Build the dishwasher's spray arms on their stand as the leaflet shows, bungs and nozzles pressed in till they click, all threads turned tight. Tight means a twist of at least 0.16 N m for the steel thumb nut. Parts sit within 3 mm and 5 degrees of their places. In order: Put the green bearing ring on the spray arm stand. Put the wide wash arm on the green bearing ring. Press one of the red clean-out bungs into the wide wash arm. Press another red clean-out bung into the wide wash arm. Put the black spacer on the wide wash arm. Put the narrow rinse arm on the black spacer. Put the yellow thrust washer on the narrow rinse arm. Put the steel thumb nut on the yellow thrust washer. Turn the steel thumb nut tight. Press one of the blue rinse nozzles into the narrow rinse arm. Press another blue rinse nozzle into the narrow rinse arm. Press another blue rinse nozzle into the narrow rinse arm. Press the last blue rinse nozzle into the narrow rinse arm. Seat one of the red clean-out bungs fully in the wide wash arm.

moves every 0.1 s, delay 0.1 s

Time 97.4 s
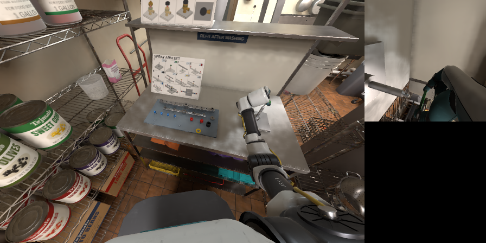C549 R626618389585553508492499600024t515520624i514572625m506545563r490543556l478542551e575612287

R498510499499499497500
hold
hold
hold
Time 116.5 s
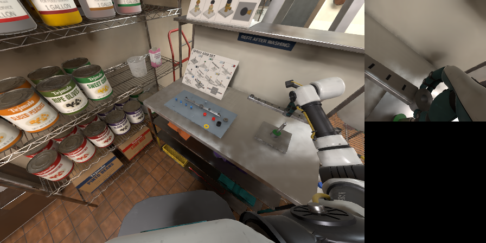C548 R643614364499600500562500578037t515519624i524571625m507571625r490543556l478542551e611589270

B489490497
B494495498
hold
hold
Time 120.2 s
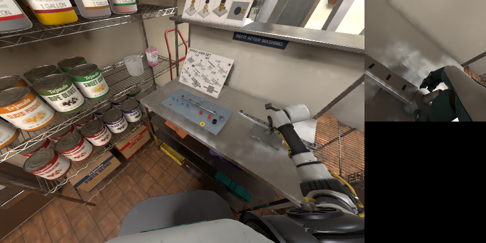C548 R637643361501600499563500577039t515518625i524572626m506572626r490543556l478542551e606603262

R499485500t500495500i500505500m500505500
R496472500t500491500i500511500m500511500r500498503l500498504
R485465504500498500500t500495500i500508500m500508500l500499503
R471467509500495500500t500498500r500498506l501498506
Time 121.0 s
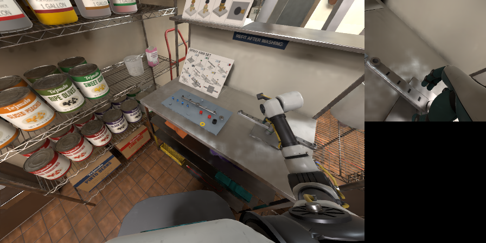C548 R619630367501600499555500584056t515511625i524582626m506582626r490541563l478540557e601605269

R447505518500491500500r500500502
R447505518500490500500r500500502l500500501
R448505518500490501500
R448505518501491501500r500499501
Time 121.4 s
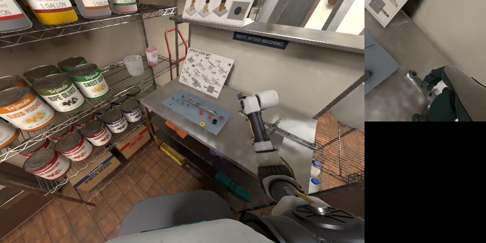C548 R595633376501600499541501591056t515511625i524582626m506582626r490541566l478539559e578615280

R447505518501491500500
R447505518500491500500
R447505518500490500500
R447505518501490500500
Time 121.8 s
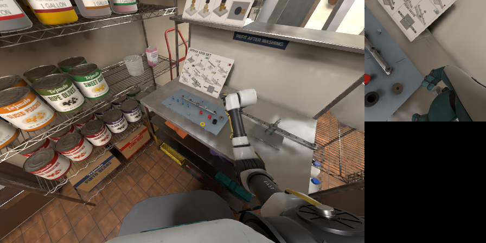C548 R576635382500600499531501595056t515511625i524582626m506582626r490540566l478539559e564617285

R448506518501491501500
R451508516501492501500
R465515511500494500500
R481520505500496500500
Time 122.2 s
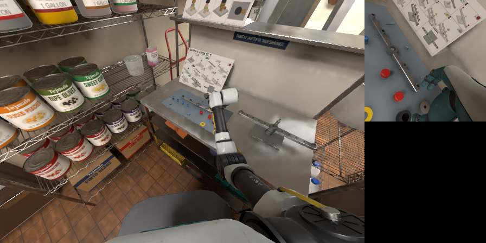C549 R555640390500600500517500598056t515511625i524582626m506582626r490540566l478539559e546616290

R493515501
hold
hold
hold
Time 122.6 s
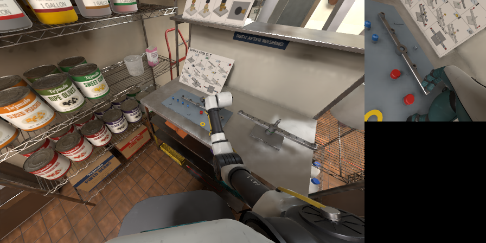C549 R553645391500600500516500599056t515511625i524582626m506582626r490540566l478539559e545616290

hold
R497500499t500512500i500489500m500489500
R496503500t500504500i500498500m500497500
R494505500t500503500i500497500m500496500
R494505500t500504500i500495500m500495500
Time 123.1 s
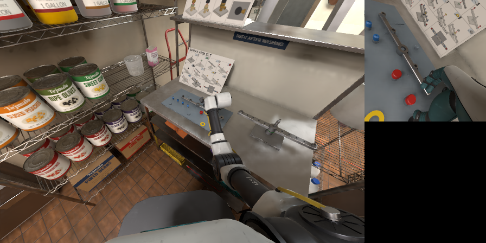C549 R552646391500600500516500599046t515517625i524577626m506577626r490540566l478539559e544616290

R493507500t500504500i500494500
R493509500t500505500
R494512499t500505499i500496499m500497499
R497512499t500502500i500499500m500500499
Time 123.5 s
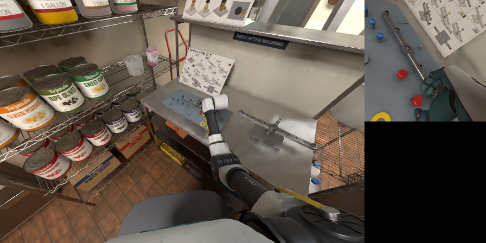C549 R549651391500600500516500599033t515522625i524571625m506570626r490540566l478539559e542617289

R499508499
Ri500501500m500501500
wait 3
Rt500506499i500495500m500496500
hold
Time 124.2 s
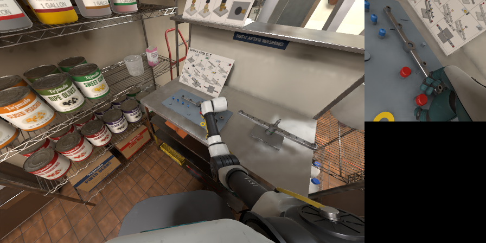C549 R549653391500600500516500599033t515523625i524571625m506571625r490540566l478539559e542617289

Rt500505500i500495500m500496500
Rt500503500i500495500m500496500
Rt500503500i500495500m500496500
Rt500504500i500495500m500496500
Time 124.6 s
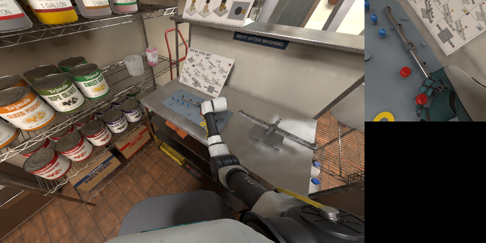C549 R549653391500600500516500599021t515529624i524564625m506566625r490540566l478539559e542617289

Ri500495500m500496500
Rt500499500i499500500m500496500
Rm500495500
Rt501505499i499496499m500499500
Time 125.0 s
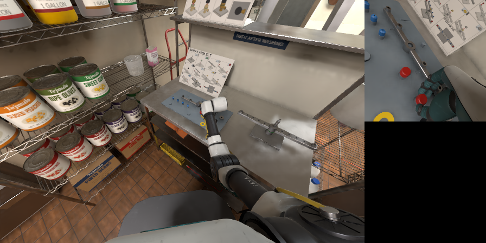C549 R549653391500600500516500599017t515529625i524561626m506561625r490540566l478539559e542617289

Rt501513497i500493498m500498498r500501498l501500498
Rr500500497
R499497499t501513496i499493498m500496498r500500497l501500497
R499493499t502513496r500500497
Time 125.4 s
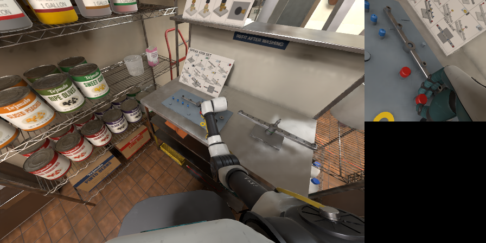C549 R549653391500600500516500599015t515531624i524560626m506561625r490540564l479539558e542617289

R499488499i498492497r500500497l500500498
R499484499i498491497m500495498r500500497l500500498
R499480499r500500497l500501498
R503474499t502513496r500500497l500501498
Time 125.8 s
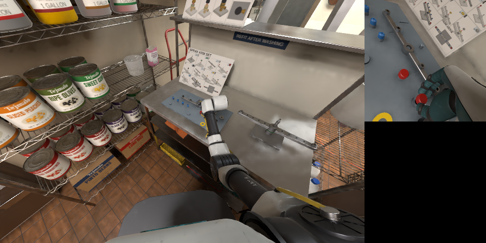C549 R549649391500600500516500599014t515531624i524561626m506561625r490540561l479539555e542617289

R509469499500498499500t502514496i498491497m499494498l500501498
R526471500500493499500i498490497r499501498l500501498
R543476501500488500500l500501498
R555483501500485500500t503516496
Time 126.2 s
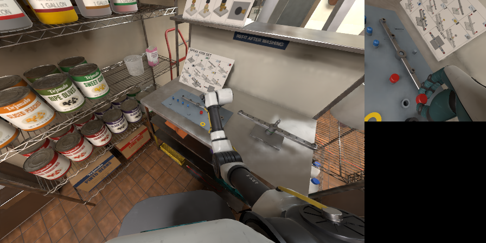C549 R554639392500600500512500599014t515531624i524561626m506560625r490540558l479541552e546615292

R557487501500484501500t503517495i498489496m500494497r500501499
R557488501500484501500
R556487501500484500500r500502499
R556488501501485500500
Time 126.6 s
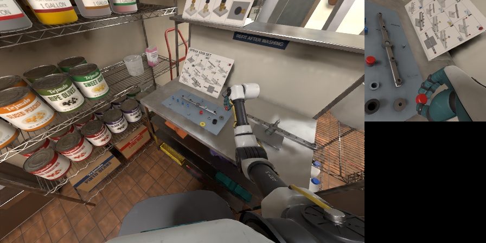C549 R577634393500600500490500599014t515531624i524560626m506560625r490542556l478541551e567608294

R554489501501485500500
R548490500500487500500
R535491499500490500500
R518494499
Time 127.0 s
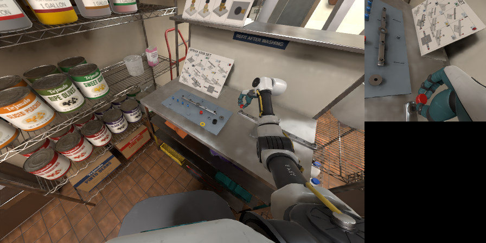C549 R599630394500600500469500595014t515531624i524560626m506560625r490543556l478542551e581596298

hold
R499498498
hold
hold
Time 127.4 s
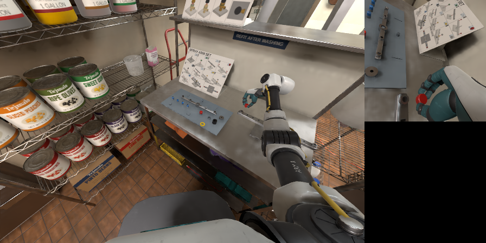C549 R604629394500600500465500594014t515531624i524560626m506560625r490543556l478542551e583591300

hold
R494502497501500501500
R488505495502500502500
R485507493502500503500
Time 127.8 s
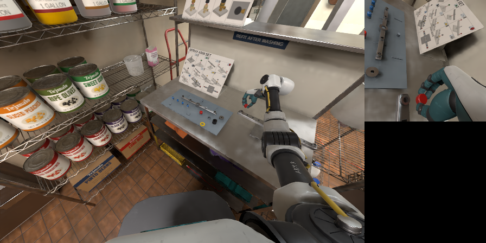C549 R603630393499600501465499594014t515531624i524560626m506560625r490543556l478542551e583592299

R486506493
R491506495501500502500
R496506498
R499505499
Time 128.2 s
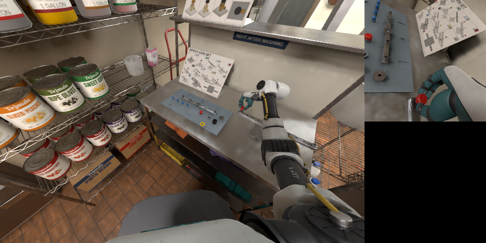C549 R599634392496600502465496594014t515531624i524560626m506560625r490543556l478542551e584598295

R499504499
R499504499
R499504498
R499503498
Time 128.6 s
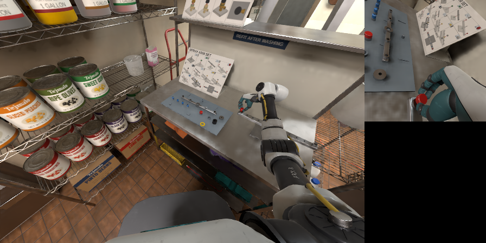C549 R599636392496600502465496594014t515531624i524560626m506560625r490543556l478542551e584598295

R500502498
hold
R500499498
R501499497
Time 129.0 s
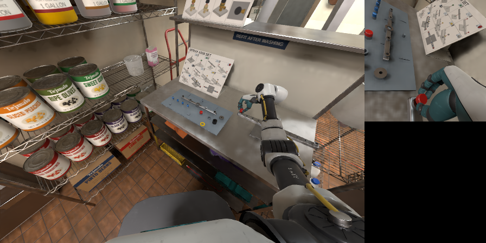C549 R599637392496600503465496594014t515531624i524560626m506560625r490543556l478542551e584599294

hold
R501499497
R499500498499500499500
R498500499498500498500i498488496m500495499
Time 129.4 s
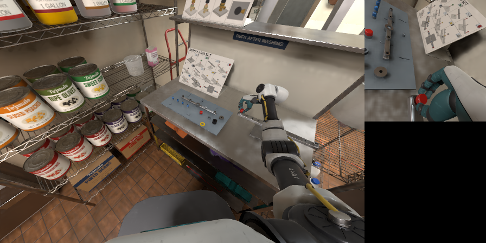C548 R599638391496600503465496594014t515532624i524560626m506560624r490543556l478542551e584599294

R497500500497500496500
R497501500496500495500
R497502500496499496500
R498503499497500497500
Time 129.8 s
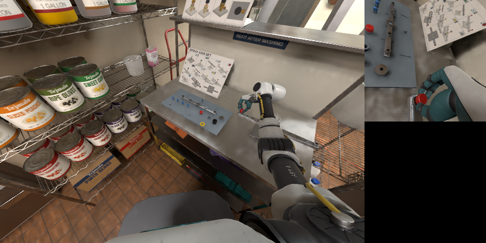C548 R599638392502600497465503594013t515531624i524560626m506560625r490543556l478542551e581597297

R499504498
R499506497
R500508497
R500509497
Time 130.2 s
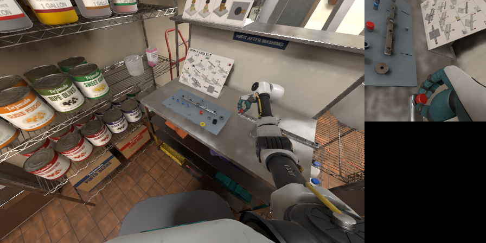C548 R599639392503600497465504594013t515532624i524560626m506560625r490543556l478542551e581597298

R499510497
R499511498
R499511498
hold
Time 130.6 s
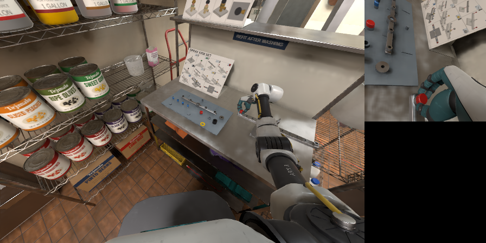C548 R600640392503600497465504594013t515531624i524560626m506560625r490543556l478542551e580597298

hold
R499503497500499501500
R499498497502499503500
R500494498502500504500
R501489498502500503500
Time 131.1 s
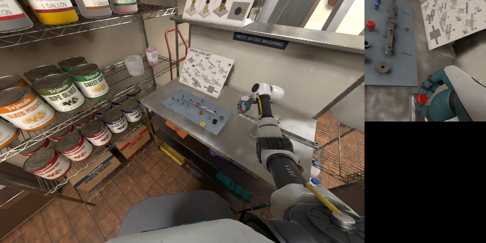C548 R600640392501600498465502593013t515532624i524560626m506560625r490543556l478542551e581598297

R500487497
R499487497
hold
R499495499t504517494i497487495m500495497
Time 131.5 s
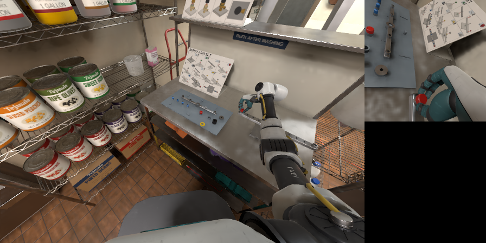C549 R599637391499600500464500593014t515531624i524560626m506560625r490543556l478542551e583598295

hold
hold
hold
R499499498t502509498i499494498m500498499
R499500498t500501500i501500500m500500501
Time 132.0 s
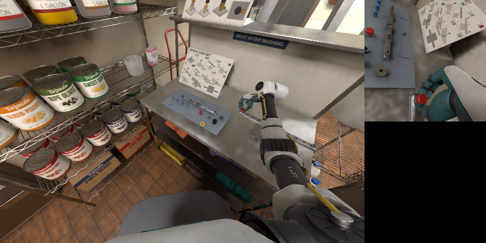C549 R599636391498600500464500593014t515531624i524560625m506560625r490543556l478542551e583598295

R499501498t500498500i500502500m500502500
R499499498t500496500i499504500m500504500
R499486499t500491500i500510500m500510500r500499502l500499501
R495472500501501500500t500493500i499511499m500510500r500497503l501497503
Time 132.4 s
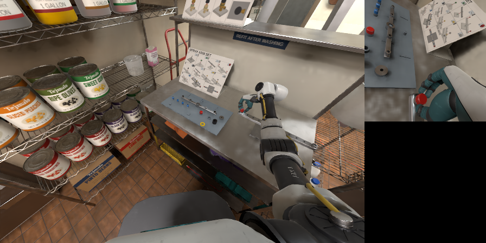C549 R599637391498600500464500593021t515527624i524564626m506563625r490543556l478541551e583598295

R480469502501503500500t500497500i500506500m500506500r500498506l501498505
R463477505500504500500i500501500r500499504l500499503
R450494508499505500500l500500502
R445509510500506500500i500499500r500500502l501499502
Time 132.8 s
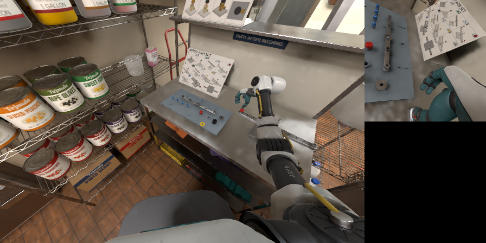C548 R590627393498600500469499595034t515523625i524572626m506571625r490540562l478539555e580599296

R444518510500507499500l501500502
R445518509500507499500r500500502
R446517509500507499500r500500502l500500502
R445518509500507500500r500500502
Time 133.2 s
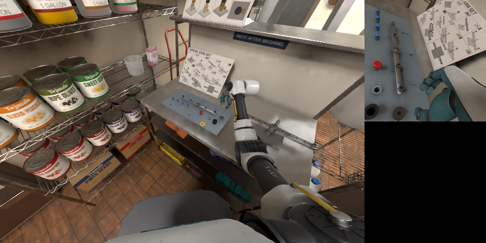C549 R568634397499600500478500598033t515523625i524571626m506571625r490540564l479539558e564605298

R444518510500507500500r500500502
R447517509500506499500l500501501
R454515508501505499500
R465511505501504499500
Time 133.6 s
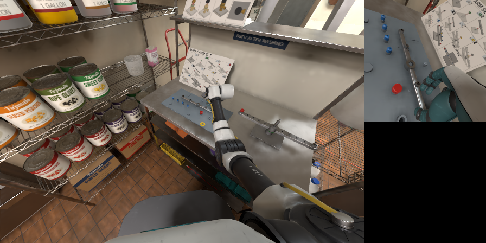C549 R546642401500600500487500599033t515523625i524571626m506571625r490540566l479539559e546607299

R480505502
R493500500
hold
hold
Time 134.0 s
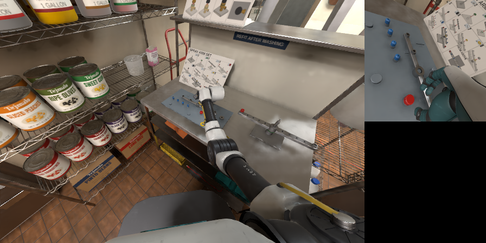C549 R539645403500600500490500599033t515523625i524571626m506571625r490540566l479539560e539606300

hold
hold
R492507498
R487515497
R488520497
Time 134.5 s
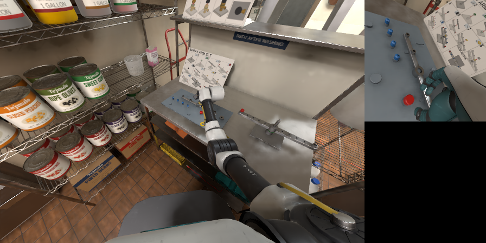C549 R538645403500600501490499599033t515523625i524571626m506571625r490540566l479539560e539606300

R494517498
R497510498
R499502499
hold
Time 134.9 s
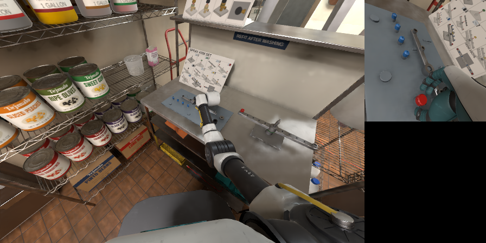C549 R535653402500600500490500599033t515523625i524571626m506571625r490540566l479539560e537607298

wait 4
R500498499
hold
hold
hold
Rt500505500i500494500m500495500
hold
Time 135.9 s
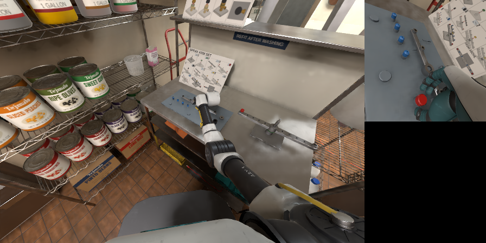C549 R536653402500600500490500599031t515524625i524570626m506570625r490540566l479539560e537607299

Rt500505500i500494500m500495500
Rt500505500i500494500m500495500
Rt500505500i500494500m500495500
Rt500502500i500494500m500495500
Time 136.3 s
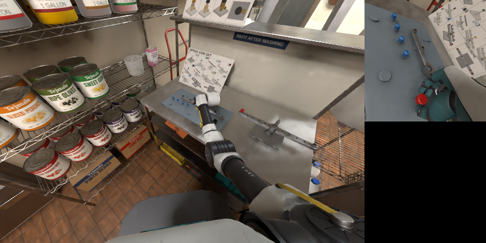C549 R536653402500600500490500599019t515529625i524562626m506564625r490540566l479539560e537607299

Rt500499500i500499500m500495500
Rm500495500
Rm500495500
Rt501510498i499494499m500498499r500500499l500500499
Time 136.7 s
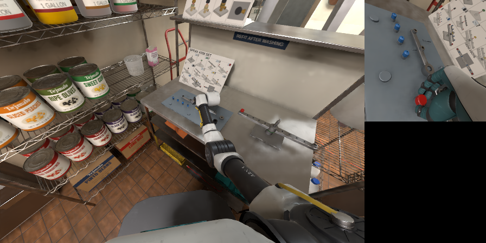C549 R536653402500600500490500599017t515527625i524561626m506559626r490540566l479539560e537607299

Rt501516496i499492498m500497498r500500497l500500497
Rt500512497i499494498m500499498l501500497
R500496498t501511497i499493498m500497498r500500497
R500491498t501512497m500495498r500500497l501501498
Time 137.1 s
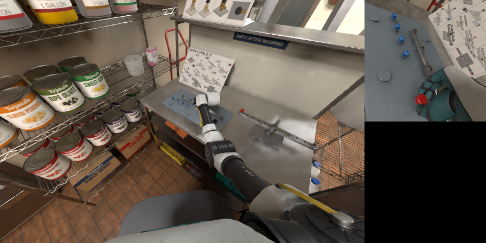C549 R536653402500600500490500599015t514530625i524560626m506559625r490540563l479539557e537607299

R499486499t502513496i498492497m500494497l501500498
R499482499r500500497l500500498
R499476499t502514496i498492497l500500498
R500470499500501500500m499495498r500501497l500500498
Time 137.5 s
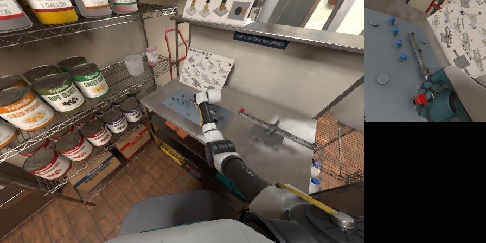C549 R536648402500600500490500599014t515530624i524560626m507559625r490540560l479540554e537607299

R507464495500504500500t502515496i498491497l500501498
R519461488500509500500r500501498l500501498
R531467480499513500500t502516496m500494498
R539480476499517500500t502518494i498490496m500493497r499501499l500501499
